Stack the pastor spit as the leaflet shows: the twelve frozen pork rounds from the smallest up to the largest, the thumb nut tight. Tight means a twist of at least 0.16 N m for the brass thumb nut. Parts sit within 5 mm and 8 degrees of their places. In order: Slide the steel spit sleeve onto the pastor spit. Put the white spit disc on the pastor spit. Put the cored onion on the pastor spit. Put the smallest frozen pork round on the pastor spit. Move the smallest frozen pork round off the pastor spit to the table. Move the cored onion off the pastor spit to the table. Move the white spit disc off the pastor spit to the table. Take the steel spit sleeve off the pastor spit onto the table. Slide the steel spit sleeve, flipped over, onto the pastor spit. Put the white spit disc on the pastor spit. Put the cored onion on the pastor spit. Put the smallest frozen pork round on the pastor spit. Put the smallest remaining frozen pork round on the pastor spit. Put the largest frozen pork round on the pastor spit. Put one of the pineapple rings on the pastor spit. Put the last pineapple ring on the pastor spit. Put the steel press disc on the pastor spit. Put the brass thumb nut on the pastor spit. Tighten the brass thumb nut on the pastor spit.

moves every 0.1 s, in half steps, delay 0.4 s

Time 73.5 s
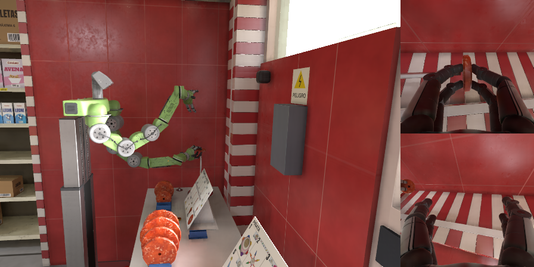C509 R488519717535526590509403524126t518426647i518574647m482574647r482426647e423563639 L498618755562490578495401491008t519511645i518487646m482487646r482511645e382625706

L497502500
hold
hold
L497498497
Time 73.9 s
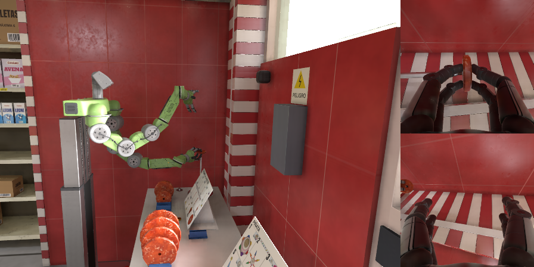C509 R488519717535526590509403524126t518426647i518574647m482574647r482426647e423563639 L498622755562490578495401491008t519511645i518487646m482487646r482511645e382626706

hold
hold
hold
L497496497
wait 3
L496502498
L496508498
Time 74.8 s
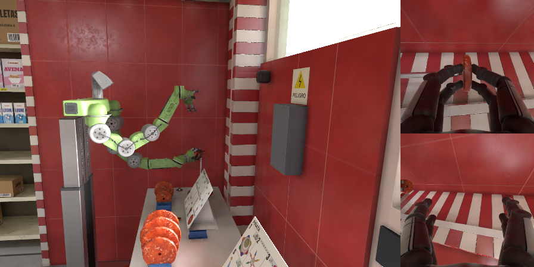C509 R488519717535526590509403524126t518426647i518574647m482574647r482426647e423563639 L498623755562490578495400491008t519511645i518487646m482487646r482511645e382626706

L497516500
L499524498t500478489i500536478m500535478r500467481
L499534498t500492497i500514495m500514495r500488495
L497544497497500503500t500501500i500500501m500500501r500500501
L499558498487500509500t500501500i500499500m500499500r500501500
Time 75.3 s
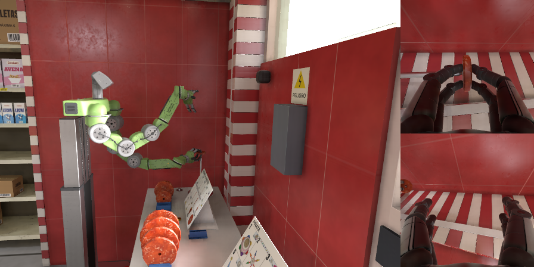C509 R488519717535526590509403524126t518426647i518574647m482574647r482426647e423563639 L498624754562490578495400492008t519511645i518487646m482487646r482511645e382626706

L498574501476500518500t500499499i500501499m500501499r500498499
L500572503471500522500t500499499i500501499m500501499r500499499
L500566503471500525500t500501499i500499499m500500499r500501499
L501560504470500526500t500506500i500496499m500496499r500507500
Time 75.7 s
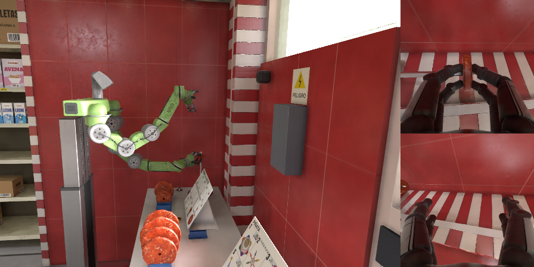C509 R488519717535526590509403524126t518426647i518574647m482574647r482426647e423563639 L498633754562493578496400494012t519513646i518485647m482485647r482513647e382627705

L503556503468500525500i500497500m500497500
L503556503468500525500t500506501i500495500m500494500r500507501
L501558504468500525500t500504501i500496500m500494500
L504562505470500523500t500504501i500496500m500494500r500503500
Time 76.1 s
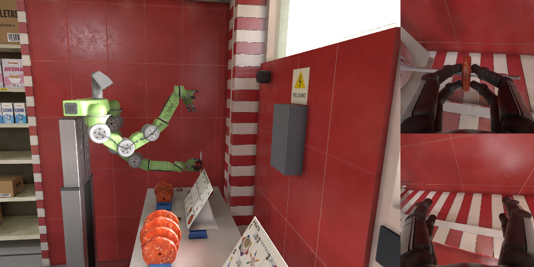C509 R488519717535526590509403524126t518426647i518574647m482574647r482426647e423563639 L499649755561518577512402514014t519514645i518484646m482484646r482514646e383626706

L504572505471500522500m500497500r500503500
L501572502479502518500i500498500m500500501
L498564501485502513500
L497550500m500501500
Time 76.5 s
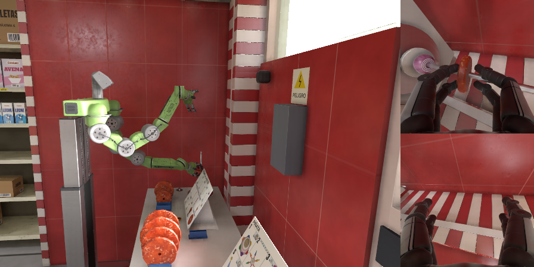C509 R488519717535526590509403524126t518426647i518574647m482574647r482426647e423563639 L499661756556542571527409533026t519521646i518479646m482478646r482521646e387622707

L497532497
L493516492i500501500
L490506488
L487504485m500501500
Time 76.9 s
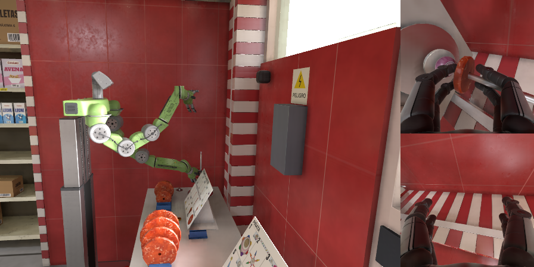C509 R488519717535526590509403524126t518426647i518574647m482574647r482426647e423563639 L500678757549561562539421547031t519523646i518475646m482475647r482523646e394619710

L487506485
L488508486
L488508486
L480504477
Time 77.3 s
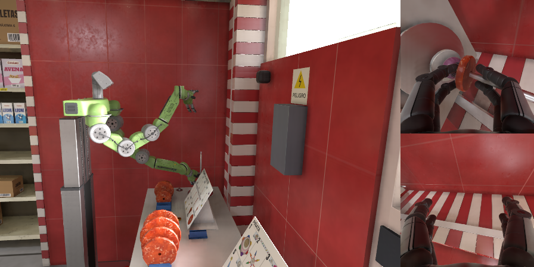C509 R488519717535526590509403524126t518426647i518574647m482574647r482426647e423563639 L499682755549561562539421547031t519523646i518476646m482476647r482524646e395619710

L473496468
L473484468
L478480474
L487486485
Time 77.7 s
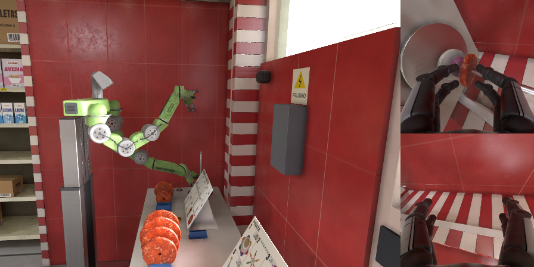C509 R488519717535526590509403524126t518426647i518574647m482574647r482426647e423563639 L497684752549561562539421547031t519523646i518476646m482476647r482524646e393621709

hold
hold
hold
hold
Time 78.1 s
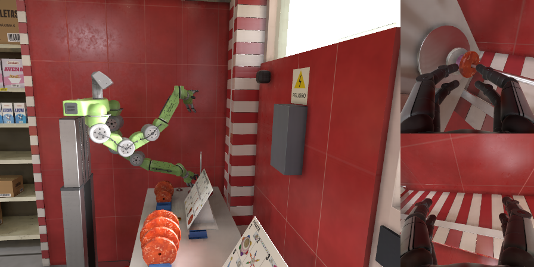C509 R488518717535526590509403524126t518426647i518574647m482574647r482426647e423563639 L492682746550561562539421547031t519523646i518476646m482476647r482524646e386623706

hold
L487490498497496500500
L473482499493490501500t500498500i500502500m500503500r500498500
L453468503487484503500t500497499i500504499m500505498r500496499e474502501
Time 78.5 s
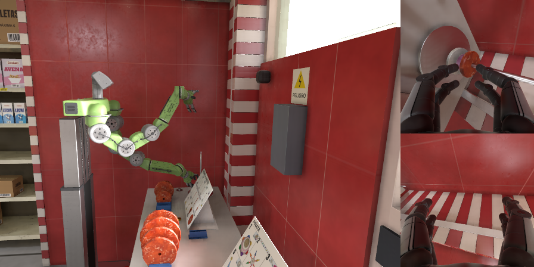C509 R489519717535526590509403524126t518426647i518574647m482574647r482426647e423563639 L492682746549561562539421547031t519523646i518476646m482476647r482524646e386623706

L437456509483476504500t500487496i500518494m500519493r500482494e467502505
L431450512480472504500t499500500i500501500m500501500r500499500
L431452515478472505500t500493498i500511497m500511497r500489497
L434456515477472507500t500505502i500493503m500492503r500507503
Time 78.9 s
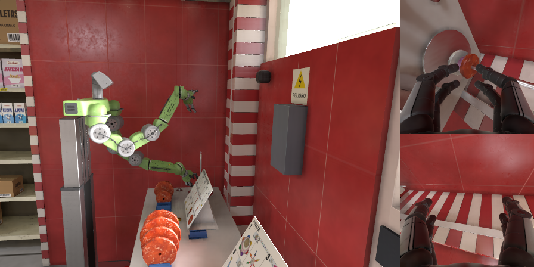C509 R488519717535526590509403524126t518426647i518574647m482574647r482426647e423563639 L489680746547563562538422550030t519523646i518477646m482477647r482523646e384623706

L436460515475472508500
L438466514474472507500t500505502m500492503
L439470512474472507500i500497501
L441474508472474508500
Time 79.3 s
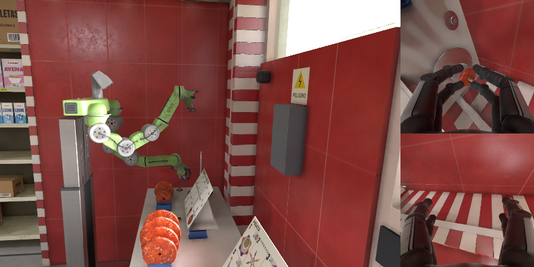C509 R488519717535526590509403524126t518426647i518574647m482574647r482426647e423563639 L473670749533574559528433569012t518515644i518487644m482488644r482513644e376622707

L441478505471474509500
L444482503471476509500
L447486503470478508500
L449492499468480506500
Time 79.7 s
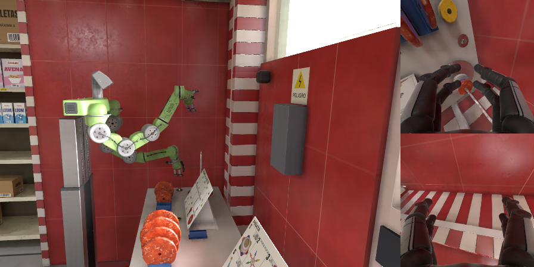C509 R488519717535526590509403524126t518426647i518574647m482574647r482426647e423563639 L462664751521584550517447583023t518520646i518480646m482481647r482520646e372619709

L451496498468480506500
L452502496468482506500
L452510496466484506500
L454518495464488504500
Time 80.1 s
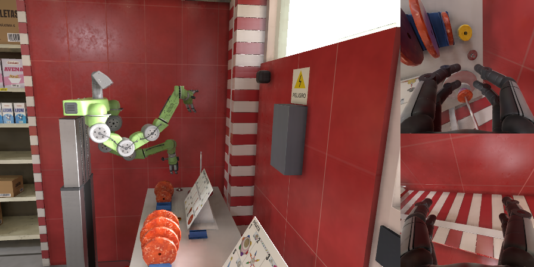C509 R488519717535526590509403524126t518426647i518574647m482574647r482426647e423563639 L449661752509595531502469595024t518520647i518480646m482480647r482520646e370614712

L454528495464490502500
L455538497465494499500
L459542498468498496500
L469530498478500495500
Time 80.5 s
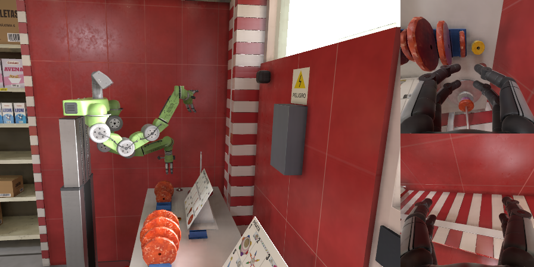C509 R488519717535526590509403524126t518426647i518574647m482574647r482426647e423563639 L439662750503600508491492599024t518520647i518480646m482480647r482520646e367611714

L479516497486500496500
L486506496
hold
hold
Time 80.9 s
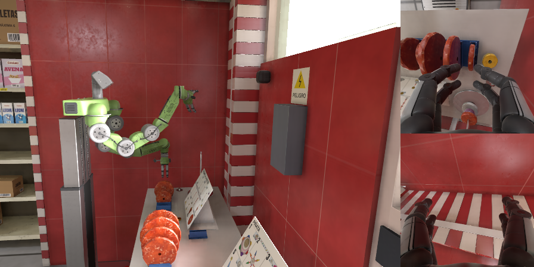C509 R488519717535526590509403524126t518426647i518574647m482574647r482426647e423563639 L430670749505599484488517598024t518520647i518480646m482480647r482520646e363611716

hold
hold
hold
L503488503503496500500
L505478509507488502500t500503500i500497500m500497500r500503500
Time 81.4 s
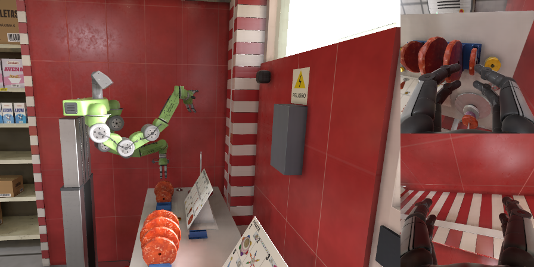C509 R488519717535526590509403524126t518426647i518574647m482574647r482426647e423563639 L428672749506598480488521597024t518520647i518480646m482480647r482520646e361612716

L509468516512480505500t500509500i500491500m500491500r500509500
L511466522516472507500t500514500i500486500m500486500r500514500
L514478525519470507500t500516500i500483500m500483500r500517500
L515496527520470504500t500517500i500482500m500482500r500518500
L516518528521470500500t500517500i500482500m500482500r500518500
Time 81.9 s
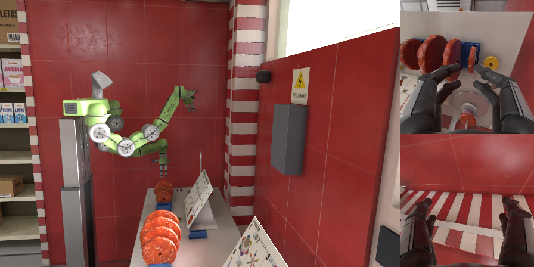C509 R488519717535526590509403524126t518426647i518574647m482574647r482426647e423563639 L428670750506598481486520597024t518520647i518480646m482480647r482520646e362611717

L516530525521472500500t500515500i500484500m500484500r500516500
L513528518516478500500
L508518512511484498500
L502508506
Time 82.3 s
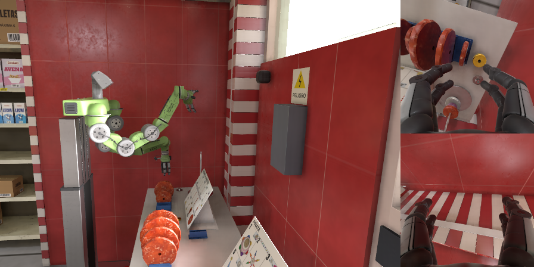C509 R488519717535526590509403524126t518426647i518574647m482574647r482426647e423563639 L432666756503600496463505593062t518539647i518461647m482462647r482538647e365609717

hold
L497498497
hold
B500501499
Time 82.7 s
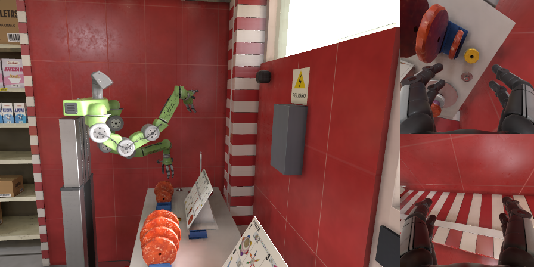C509 R488519717535526590509403524126t518426647i518574647m482574647r482426647e423563639 L435671761503600508448495585092t519554647i518446647m482447647r482554647e366612717

B502507494
B507517483
B512529471
B516540460
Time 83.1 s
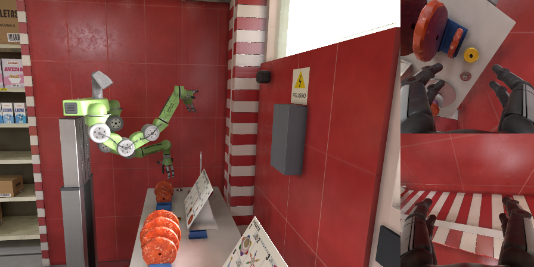C509 R488519717535526590509403524126t518426647i518574647m482574647r482426647e423563639 L435672762503600509448494585092t518554647i518446647m482446647r482554647e366613717

B520547453
B522551449
B522551449
B520549451
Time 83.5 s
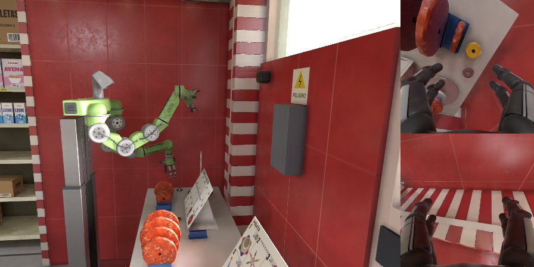C509 R492518714539525589510403523126t518426647i518574647m482574647r482426647e424563642 L441671762504599509452494587092t519554647i518446647m482446647r482554647e371613722

B518542458
B514533466
B509522477
B504510490
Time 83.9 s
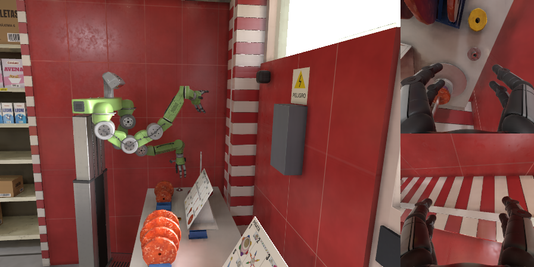C509 R506519716550526583514403522126t518426647i518574647m482574647r482426647e428563651 L461672768505600508463494593092t518554647i518446647m482446647r482554647e388613738

hold
hold
hold
hold
